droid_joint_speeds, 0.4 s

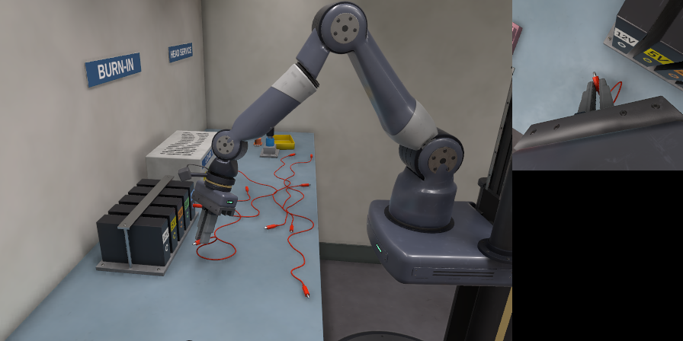R joints -5 46 86 25 32 -55, 591 99 87, 28 25 -93, 66 -75 0, 10. Torso joints 515. Camera 446 864 557, 3 -93 -37, -100 -3 1

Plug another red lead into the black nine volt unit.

[0.22, -0.08, 0.15, -0.21, -0.18, 0.64, 1.00, 0.000]
